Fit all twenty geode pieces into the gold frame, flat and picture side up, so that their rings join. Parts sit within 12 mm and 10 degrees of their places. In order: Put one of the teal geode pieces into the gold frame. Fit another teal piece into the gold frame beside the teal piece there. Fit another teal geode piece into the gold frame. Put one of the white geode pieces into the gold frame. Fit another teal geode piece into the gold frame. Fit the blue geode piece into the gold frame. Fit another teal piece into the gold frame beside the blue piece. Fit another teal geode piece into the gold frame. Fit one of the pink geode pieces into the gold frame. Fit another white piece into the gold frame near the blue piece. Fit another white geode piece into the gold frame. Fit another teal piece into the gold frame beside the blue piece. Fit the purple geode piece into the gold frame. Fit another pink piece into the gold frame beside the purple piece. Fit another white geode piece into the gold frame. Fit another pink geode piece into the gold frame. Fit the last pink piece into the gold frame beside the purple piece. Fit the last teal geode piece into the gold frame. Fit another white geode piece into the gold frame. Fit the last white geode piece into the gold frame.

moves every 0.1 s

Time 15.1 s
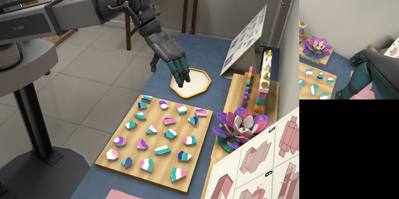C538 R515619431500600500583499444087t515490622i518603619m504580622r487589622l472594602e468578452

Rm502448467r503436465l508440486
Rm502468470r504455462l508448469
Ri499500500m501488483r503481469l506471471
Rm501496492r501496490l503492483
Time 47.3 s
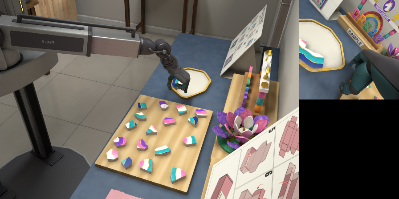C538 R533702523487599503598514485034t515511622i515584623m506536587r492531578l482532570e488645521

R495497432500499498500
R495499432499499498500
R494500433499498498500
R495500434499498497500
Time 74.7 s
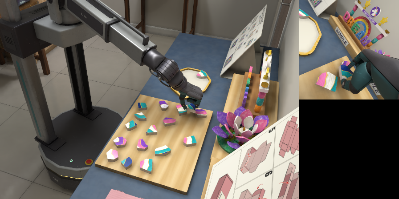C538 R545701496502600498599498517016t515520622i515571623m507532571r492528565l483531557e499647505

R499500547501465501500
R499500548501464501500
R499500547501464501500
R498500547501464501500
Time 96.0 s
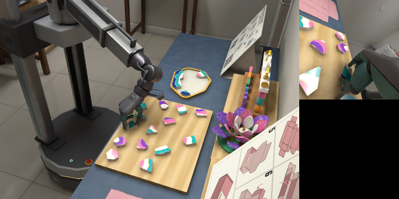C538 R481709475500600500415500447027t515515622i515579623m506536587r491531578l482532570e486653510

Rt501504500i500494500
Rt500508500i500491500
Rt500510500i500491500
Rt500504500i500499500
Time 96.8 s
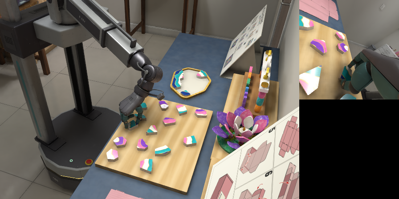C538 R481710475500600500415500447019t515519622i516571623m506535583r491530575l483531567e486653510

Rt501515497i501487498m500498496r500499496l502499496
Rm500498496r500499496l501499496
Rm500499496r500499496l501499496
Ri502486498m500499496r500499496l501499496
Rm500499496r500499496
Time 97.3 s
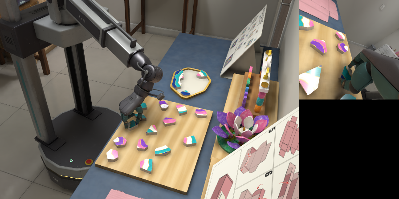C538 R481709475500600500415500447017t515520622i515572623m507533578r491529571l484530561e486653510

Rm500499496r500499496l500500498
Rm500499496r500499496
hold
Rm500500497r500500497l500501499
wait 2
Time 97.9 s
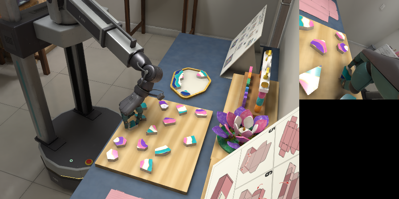C538 R481709475500600500415500447017t515520622i515572623m507532572r492528567l483530557e486653510

R500498499m500501498r500500497l501501500
R500494500
R502490501500497500500
R504487502500493500500
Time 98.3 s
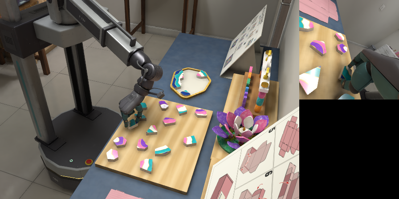C538 R482707475500600500416500445017t515520622i515572623m507533570r492528565l484531557e486651511

R509486506500486500500
R513487510500478500500
R517491514500470500500
R519496515500466500500
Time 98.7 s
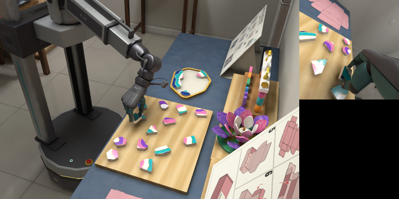C538 R487702479500600500436500423017t515520622i515572623m507533570r492528565l484531557e484647519

R520499516500464500500
R520500516500463500500
R519500517500463499500
R520500517500463499500
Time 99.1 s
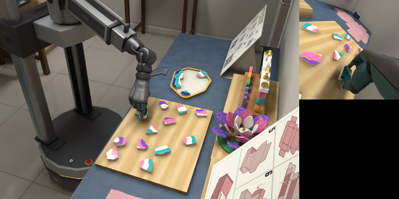C538 R495702486499600500483500401017t515520622i515572623m507533570r492528565l484531557e478646530

R520500517500463499500
R520501517500463499500
R520501516500464499500
R520500516501464499500
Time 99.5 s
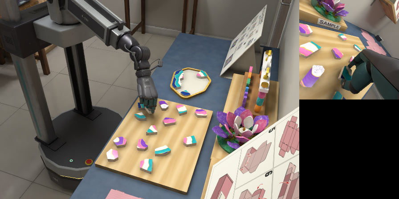C538 R502702492499600499530499404017t515520622i515572623m507533570r492528565l484531557e472646534

R519500516501463499500
R519500517501463499500
R519501517501463499500
R520501517501463499500
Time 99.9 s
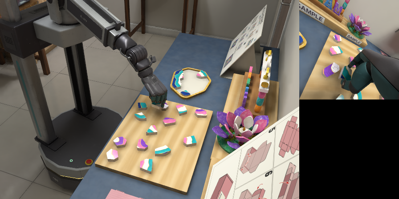C538 R511702501499600499578500437017t515520622i515572623m507533570r492528565l484531557e470645532

R520501516501463499500
R520500516501463499500
R519500517501463499500
R519500517501463500500
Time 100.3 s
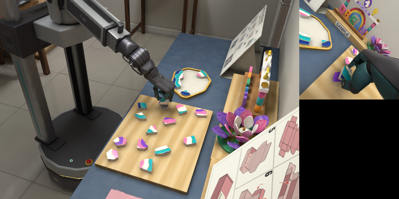C538 R518702507500600499598500479017t515520622i515572623m507533570r492528565l484531557e474646526

R520500517501463500500
R520500517502463500500
R520500517502463500500
R520501517501463500500
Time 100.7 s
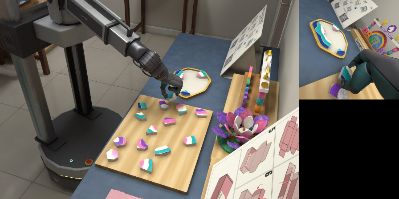C538 R525702515500600498595501531017t515520622i515572623m507533570r492528565l484531557e485646519

R520501518501463500500
R519500517502463500500
R520499517502463500500
R520500517501463500500
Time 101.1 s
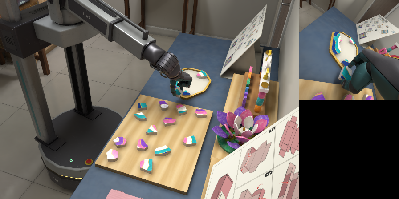C538 R535702523501600499561501579017t515520622i515572623m507533570r492528565l484531557e502647515

R519501518501463501500
R519500518501463501500
R519500518501463501500
R519502518501464500500
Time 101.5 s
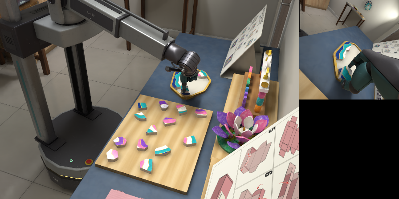C538 R542702531500600499512501599017t515520622i515572623m507533570r492528565l484531557e522647517

R518505517500465500500
R516507516500467501500
R513508513500473501500
R510509509500481500500
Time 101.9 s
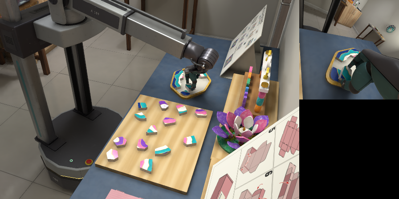C538 R549705538500600499466501594017t515520622i515572623m507533570r492528565l484531557e540650524

R505508505500489500500
R502506502
hold
R499501499501500500500
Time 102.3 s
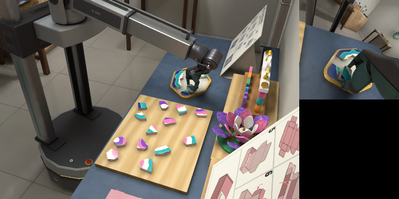C538 R551707539500600499457501590017t515520622i515572623m507533570r492528565l484531557e544652527

R499500499
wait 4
R499499499
hold
hold
hold
R500502499
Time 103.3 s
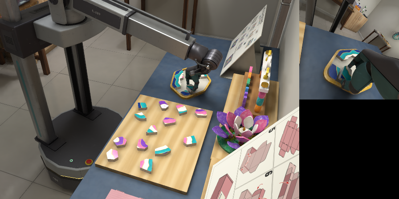C538 R550707539500600500456500590017t515520622i515572623m507533570r492528565l484531557e544652527

R500504499
R500507499
R500508499
R499507499498500498500
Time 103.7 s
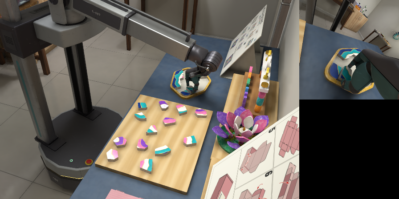C538 R550710539500600500456500590017t515520622i515572623m507533570r492528565l484531557e544655526

R499505498495499497500
R498503498494499497500
R499502498495500498500t501510498i501489498r500501499
R499501499t500503500i500496500r500500499l500500501
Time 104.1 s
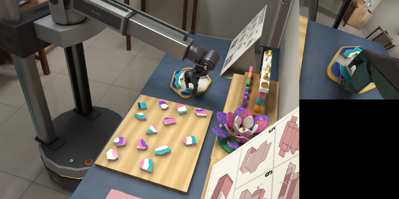C538 R550712538504600493456508589017t515520622i515572623m507533570r492528565l484531557e542654529

R500501499t500499500i500501500r500499500l500499500
R500501499r500499500l500500499
Rt500499500l501500500
Rt500499500i500500499l500501500
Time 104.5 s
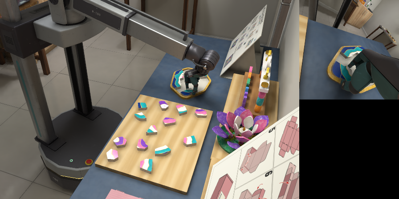C538 R550712538504600492456509589020t515518622i515574623m507533570r492527566l483531556e541655529

Rt500497500i500503500r500501500
Rt500495500i500508500m500500504r500501502l500500505
Ri500507500m500501506r499502506l500500505
Rt500498500m500502511r500502506l499500507
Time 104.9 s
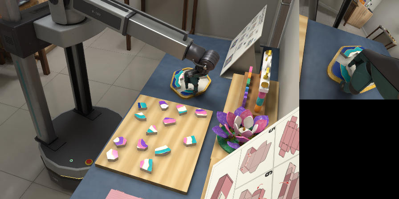C538 R550712538504600492456509589027t515514622i515580623m507533573r492528568l483531559e541655529

Ri500501500m500501506r500501504l499501509
Rm500500507r500501503
R500497499m499501506r500501503l500501504
R499493498t500501500i500502500m499502507r499502505l500501505
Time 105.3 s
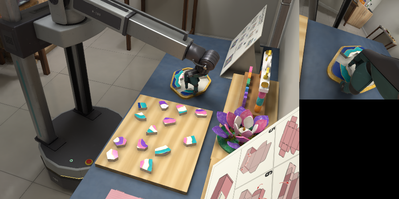C538 R550712538504600492456509589029t515514622i515581623m507534583r492530574l482532567e541654529

R495488495500504500500t500504500i500499500
R488485490501508499500m500502502
R476483479502517499500
R464484469502525499500t500502500i500498500
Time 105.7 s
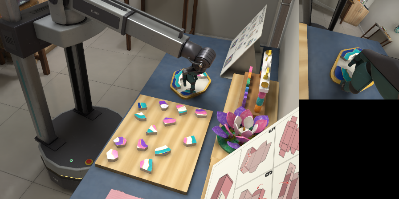C538 R545706534504600493468508594026t515517622i515580623m506536587r491532579l482532571e534649524

R455487462503531499500i500498500
R450492459503534499500t500496500i500498500
R449496456503536499500i500498500
R449499456503536500500
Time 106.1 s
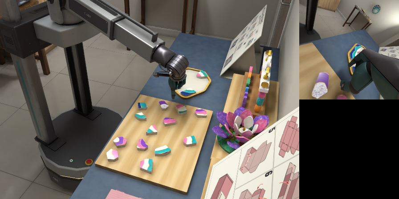C538 R525702518503600495516504599027t515515622i516578623m506537587r491532579l482532571e504646508

R449500456502536500500
R448500457502536500500i499499500
R449500458502535501500
R452501460501533501500
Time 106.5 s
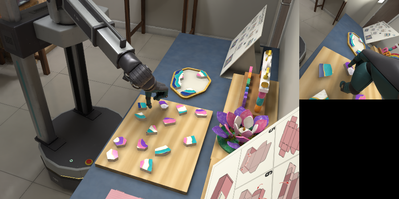C538 R503702500501600499563500578028t515514622i515577623m506537587r491532579l482532571e474647496

R461503466501528501500t500501500i500505500
R471505475500521501500t500506499i501500500m500499499r500499498l501500499
R484506486500512501500t500501500i500504500m500499500r500500499l501500500
R494505494t500503500i500499500m500499500
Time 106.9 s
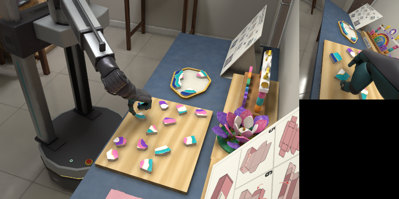C538 R490703489501600500584500554025t515517622i515579623m506536586r491531578l482532570e457648492

Rt500503501m500500501l500500501
R501502499499500501500t500503500i500499500
Rt500502500m500501500
R500500500i500499500
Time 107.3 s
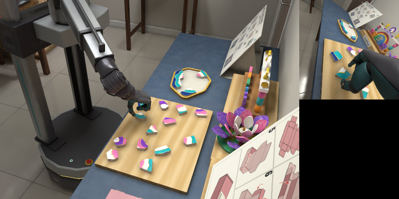C538 R490704488500600499585501553023t515519622i515579623m506536587r491532578l481532570e457649492

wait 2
R501501500
hold
R501500500i500503500
R501500500t500504499i500499500m500499499r500499499l501500500
R501500500t499500500i500503500m500499500
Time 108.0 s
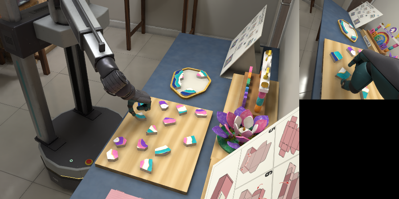C538 R490704489500600499585501553021t515521622i515579623m506536586r491531578l482532570e457649492

Ri499500500
Ri499500500
Rt500499500i499500500m500501500
hold
Ri500501500
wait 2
Rt501503500m500499500
Rt501508498i501495500m500498497r500499497l501500498
Rt501513497i501489500m500498496r500499496l502499496
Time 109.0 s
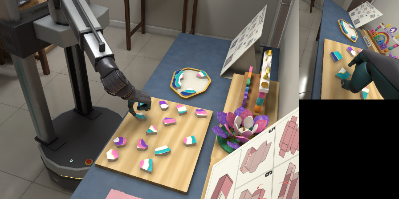C538 R490704489500600499585501553020t515523621i515579623m506536586r491531578l482532570e457649492

Rt501512497m500498496r500499496
Rt499493502i499505500m500501502r500501502l500501503
Ri499506500
Rt499491502i499502500
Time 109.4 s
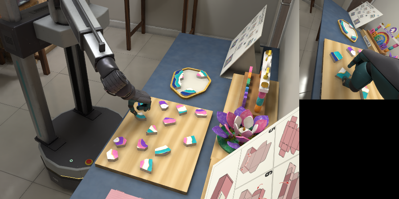C538 R490704489500600499585501553017t515524622i515577623m506536585r491531578l482532569e457649492

Ri500497500
Rt500498500i500499500
Ri500501500
Ri500501500
hold
hold
Ri500501500
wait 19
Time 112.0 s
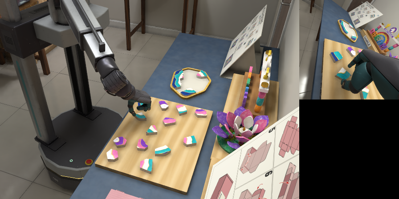C538 R490704489500600499585501553021t515520622i515576623m506536586r491532579l482532570e457649492

R500504500
R500507500
R500509499
R501509499
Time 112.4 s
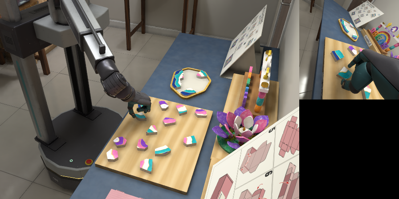C538 R490707489500600499585501553021t515520622i515576623m506536586r491532579l482532570e457651492

R501508500
R501507500t500502500i500491499
Rt501505500i501488499
R500503499t500509500
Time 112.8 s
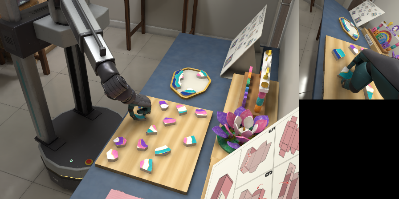C538 R490709489500600499585501553014t515522622i515567623m506536586r491532579l482532570e457653492

Rt500511500i500497500
Rt500503499i500499500r500500499
Rt501506498i501493499m500499497r500499496l501500498
R501501500t502510496i502486497m500498496l502499496
Rm500498496r500499496
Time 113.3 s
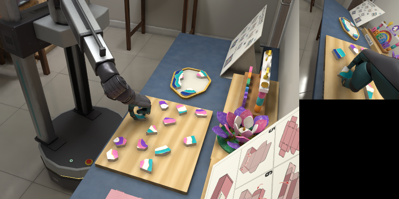C538 R490710489500600499585501553012t515524622i515567623m506535584r491531576l482532568e457653492

Rt501514496i502485497m500498496r500499496l502499496
Rt501515496m500498496r500499496l501499496
Rm500499496r500499496l501499496
Rm500499496r500499496l501499496
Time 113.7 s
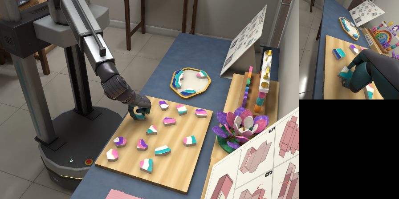C538 R490710489500600499585501553010t515524622i515566623m506533579r492530572l483530562e457653492

Rm500499496r500499496l501500496
Rm500499496r500499496
R501497499m500499496r500499496
R502494500500501500500m500499496r500499496l500501498
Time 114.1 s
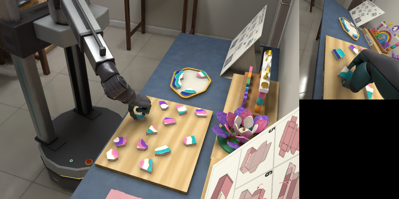C538 R490709489500600499585501553010t515524622i515566623m507532574r492529568l484530559e457653492

R507489503500506500500
R514486506500512500500m500500497r500500496
R524486514500520500500
R533488523500528499500
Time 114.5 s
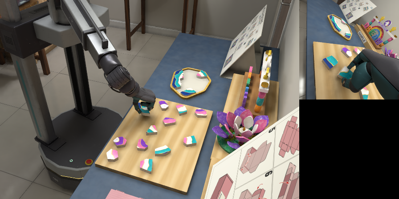C538 R497704493499600499594501534010t515524622i515566623m507532571r492528565l483531557e460648498

R540492532500533499500
R542496538500536499500
R542499542500537500500
R542500545500537500500
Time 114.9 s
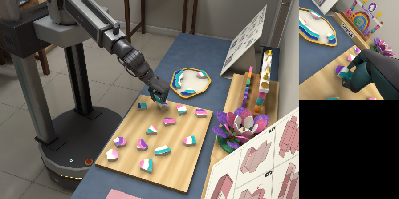C538 R514702509499600500598501483010t515524622i515566623m507532571r492528565l483531557e469646523

R542500546500536499500
R542500546499535499500
R538500549499534499500
R534500552500534499500
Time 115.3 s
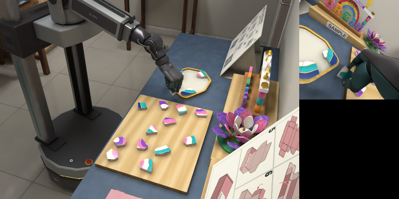C538 R530702529499600500578501438010t515524622i515566623m507532571r492528565l483531557e484645551

R531500554500534499500
R531499555500536499500
R529499554500537499500
R527500553500538500500
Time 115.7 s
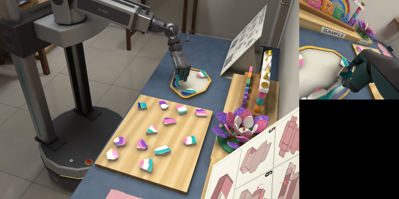C538 R543702553501600500537500407010t515524622i515566623m507532571r492528565l483531557e502646578

R525500553500538500500
R522501551501537500500
R519503549501537500500
R515506546502536501500
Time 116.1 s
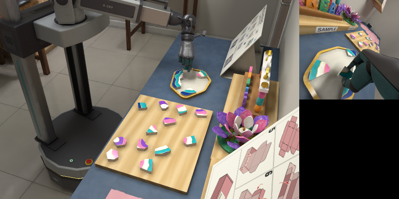C538 R551703575501600499485499401010t515524622i515566623m507532571r492528565l483531557e524647600

R511509539502531501500
R506510529501524501500
R502509517501516500500
R500508507502508500500
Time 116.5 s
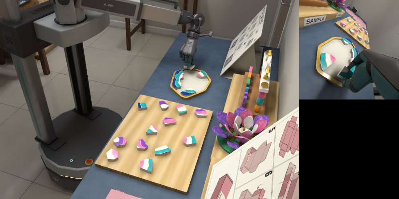C538 R553706586501600499457499410010t515524622i515566623m507532571r492528565l483531557e537651610

R499505501
hold
hold
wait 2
R500500498
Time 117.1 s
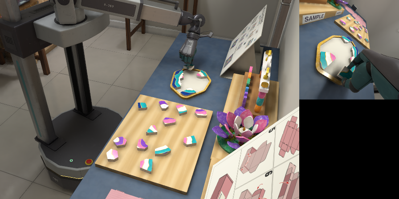C538 R553707586501600500455501411010t515524622i515566623m507532571r492528565l483531557e538652610

hold
R500500498
hold
hold
R500500499500501501500
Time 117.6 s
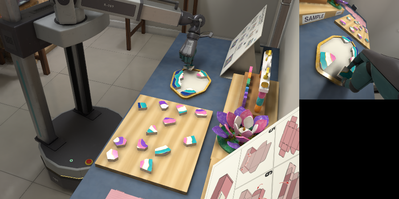C538 R553707586501600500455501411010t515524622i515566623m507532571r492528565l483531557e538652610

R500502498500501502500
R500504498500500503500
R500506499
R500508499501500501500
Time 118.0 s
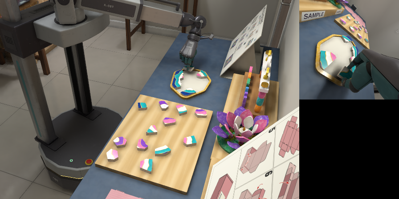C538 R553709586498600500455499411010t515524622i515566623m507532571r492528565l483531557e539653610

R499507499504500499500
R498505498506500497500
R498503499507500496500
R498503499506500497500t501511498i501490498m500500499
